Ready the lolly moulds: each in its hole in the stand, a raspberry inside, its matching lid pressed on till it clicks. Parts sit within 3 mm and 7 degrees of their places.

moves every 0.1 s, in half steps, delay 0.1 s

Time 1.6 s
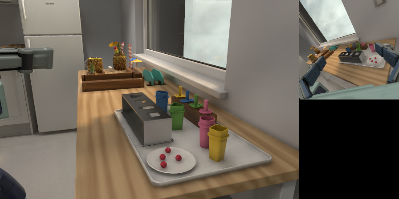C516 R453504337556507583581519444138e388427320

hold
R512504508
R528512520497500501460
R547522537493500503460
R565530551487500506460
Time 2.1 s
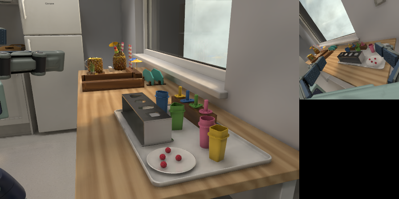C516 R457506340556509583581519444136e390427320

R578534557479502510460
R580538560473502513460e540470537
R578538559473502513460
R578538559471502515470
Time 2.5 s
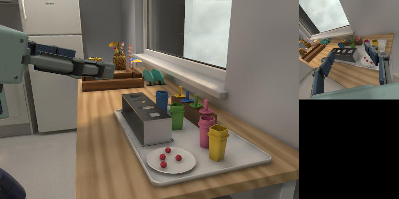C516 R473513352555525580579515441085e398423325

R579538558471502515500
R578536559471504515500
R578536557471504515500e541480547
R578538559471504515500e543484544
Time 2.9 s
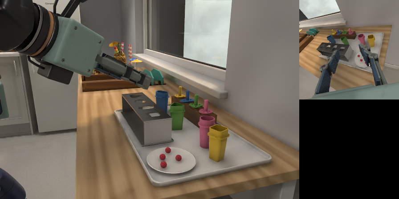C516 R490521365552547572577512437062e409417334

R579538558471504515500e548488544
R581538559470506517500e554492546
R581538559470506517500
R579538558471506515500
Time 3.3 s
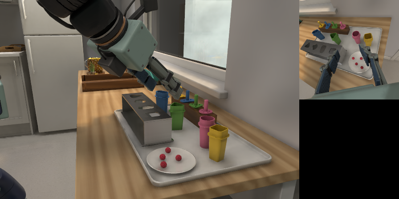C516 R507530378546566559574507433062e420415343

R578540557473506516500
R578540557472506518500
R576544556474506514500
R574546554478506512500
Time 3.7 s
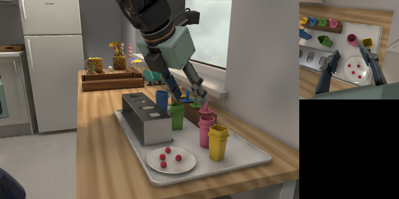C516 R524538390539581543571503430062e436417357

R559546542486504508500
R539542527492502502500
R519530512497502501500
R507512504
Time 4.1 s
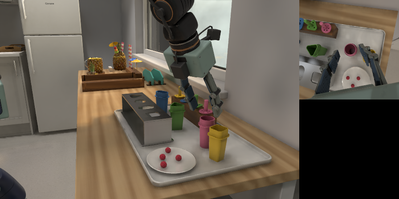C516 R535548399536587535570500428062e450424370

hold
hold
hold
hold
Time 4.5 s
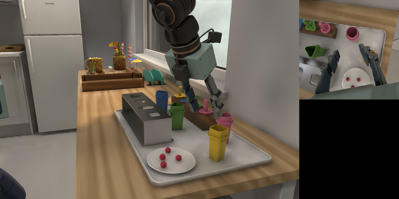C516 R536548399536587535569500428062e451425370

R511494505497506501500
R522488510496514502500
R531486518494524506500
R538488519493532507500
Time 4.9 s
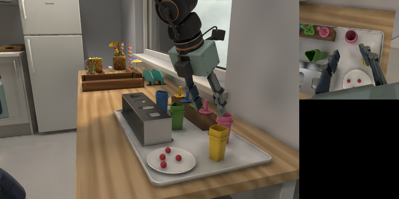C516 R539547400537588531564500423062e451424374

R541490521493534507500
R541496521495532508500
R534504517496524507500
R523512512495516504500
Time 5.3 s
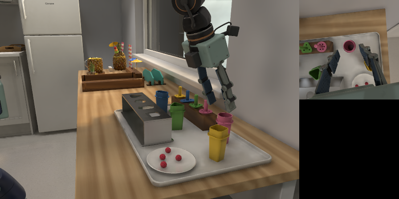C516 R547545405536591519544501410062e454426392

R513510506497510501500
hold
hold
hold
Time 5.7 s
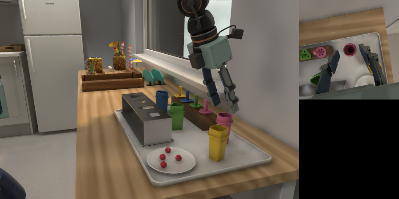C516 R550547406536592515539500408062e456429398

R503514502
R508528503
R510532504
R510526504500500500474
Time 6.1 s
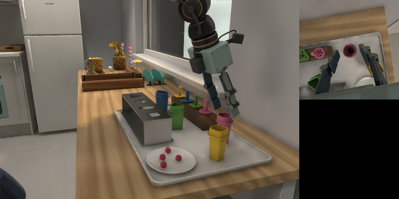C516 R551551406536592515539500408062e457431398

R505516503
R503508502
hold
hold
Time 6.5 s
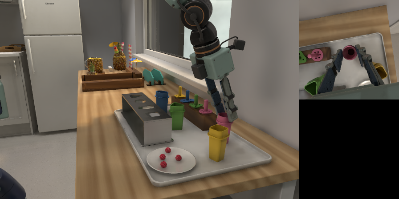C516 R552554407536592515539500408039e460434399

hold
hold
R497478501
R495454504
R483430513501496498500e462458497
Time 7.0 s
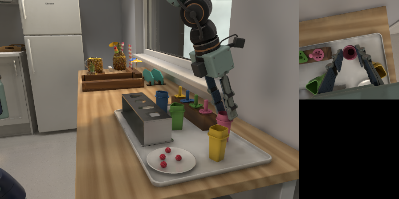C516 R552551407537592515539500408039e459433399

R464424522500492500500e450448497
R447430535500490500500
R432444547501488503500
R422460552501488503500
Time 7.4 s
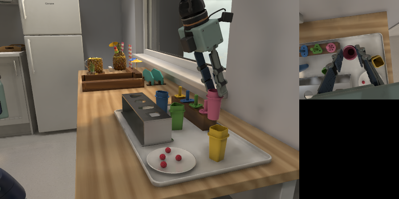C516 R543536413536591518544500410039e448422399

R418470554499488502500
R417480556499488502500
R417486556501488503500
R414492557501488503500
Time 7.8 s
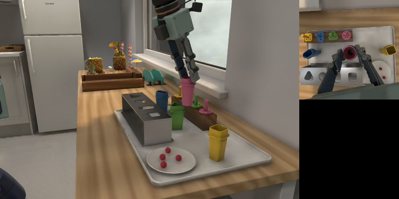C516 R525530425534592520552499415039e434413401

R415492555500488500500
R414494557500488500500
R414496557501488503500
R417500556501488503500
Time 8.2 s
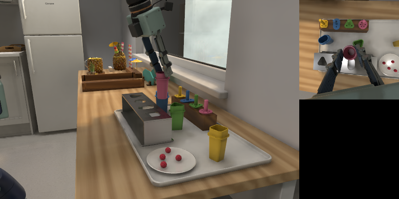C516 R506528437532592523560499420039e422407401

R423506553501490503500
R438514541
R462520526500498500500
R484516511
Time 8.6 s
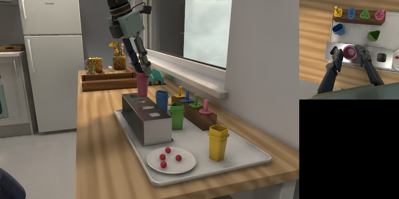C516 R491530447530592525564500423039e414405402

hold
R500500500
hold
R500504500
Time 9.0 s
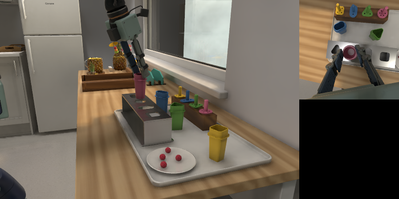C516 R490532448530592525564500423039e414405403

R498524496
R496550495500498500500
R497570498
R498576499
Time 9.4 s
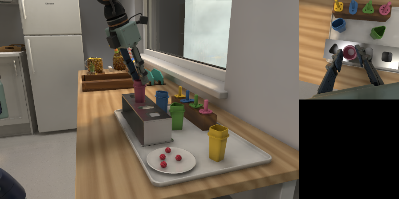C516 R489539447530592525565500424039e418407404

R498562499
R498542499502500501511
R500520500
hold
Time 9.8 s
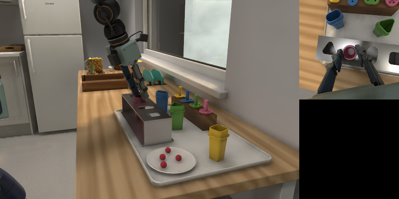C516 R489551447530592526565500424044e430412404

hold
hold
hold
R501474498500502500500
R507452497501508498500
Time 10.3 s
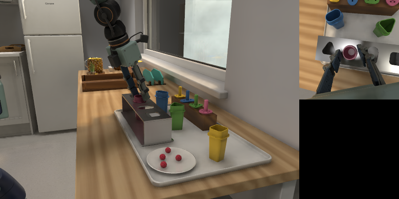C516 R490551447530592526565500424050e432412404

R521448490504518493500
R537458479505528492514
R550478470505534489500
R554494471506536487500
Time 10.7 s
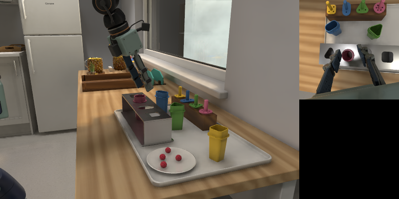C516 R494541445536590524555501416052e422408405

R556508467506536487500
R555514466503534488500
R554518468501534487500
R552520471501532487500
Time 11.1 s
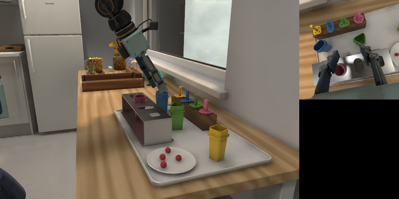C516 R506542438549585516531500405064e425410408

R545524474502526489500
R532526480502516494500
R518516490
hold
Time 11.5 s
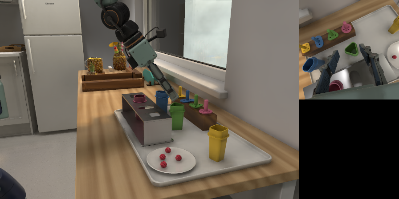C516 R515547432557581507512500401064e433415412

hold
R498500499
hold
R500502500
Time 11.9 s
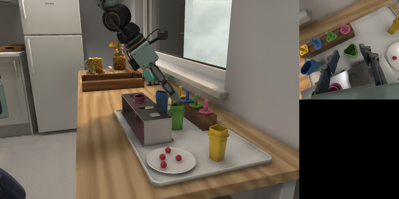C516 R516548432558581507512500401064e434416411

R504514500498502499500
R511526502
R512532503
R511526502500500500474e531518492
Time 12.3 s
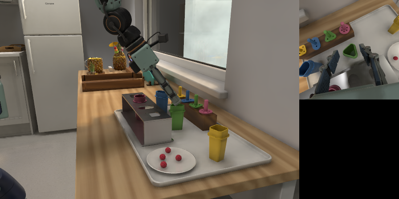C516 R517551432558581506511500401064e437418413

R504516500
R503508499
hold
hold
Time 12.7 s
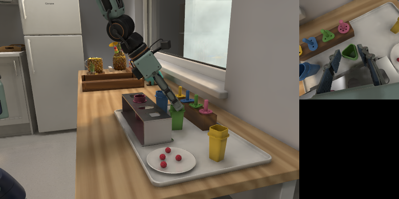C516 R519555432558581506511499401047e441421412

hold
hold
R500500500500500500497
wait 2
R498474503500498500500
R494448506500494500500
R480428516500484500500
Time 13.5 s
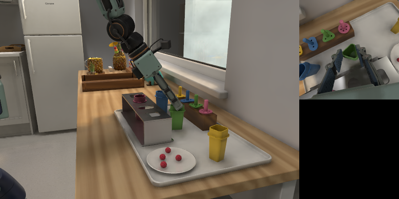C516 R519553433558581506512499401041e440419411

R466424531500472500500
R454430542500464500500
R444442550501462503500
R438454556501462503500
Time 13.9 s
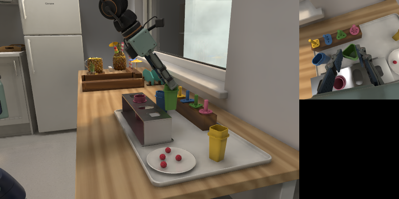C516 R512537438556581517530499404041e426410405

R434462562502462501500
R431470563502462501500
R431476563502462501500
R428488565502464501500
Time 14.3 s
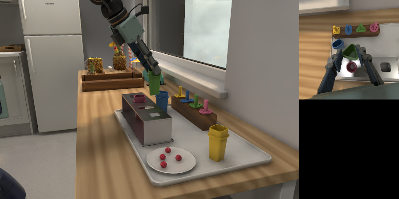C516 R498529451549581532555499417041e417405397

R430502565502466501500
R450522549502476501500
R474534526502488501500
R490526512501494503500
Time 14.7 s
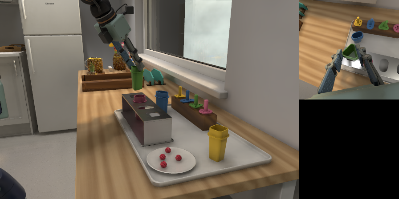C516 R484529463541581542573499431041e419405393

hold
R500500500500500500500
hold
hold
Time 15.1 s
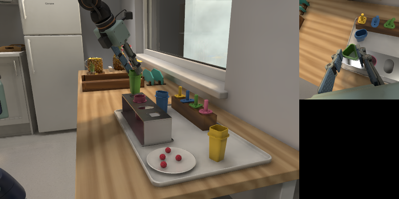C516 R483532464539581543575500433041e423406392

R499526497
R497552493
R499574494e580540501
R499576497e583548508
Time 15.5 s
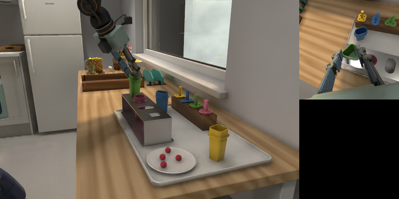C516 R482538464539581543574500433041e429409392

R498562499
R498542499498500499511
R498520499
hold
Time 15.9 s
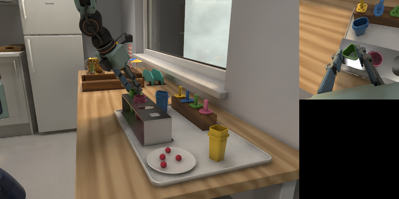C516 R483551463539581543574500433042e444418393

hold
hold
hold
R503476499
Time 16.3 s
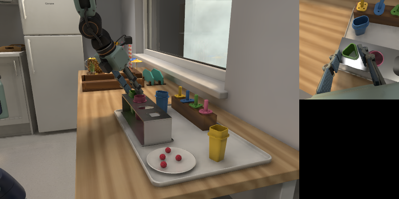C516 R482552463539581543575499433052e444418393

R507450493
R520438468502502501500
R539446442502504501507
R556468419502504501500
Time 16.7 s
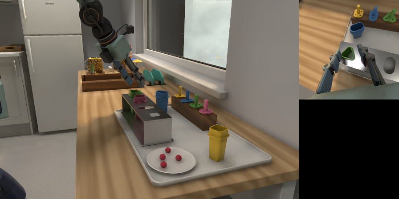C516 R485542459540581543574500432052e436412390

R561492411500506500500
R562506409500506500500
R561508408500506500500
R562506407500506500500
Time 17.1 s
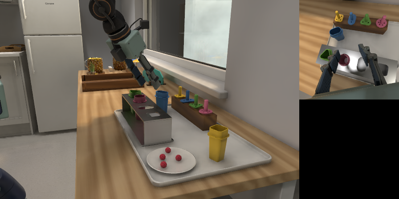C516 R499540440541581541571500430059e435412375

R561506408500506500500
R561508408500506500500
R562510407500508500500
R562508407500508500500
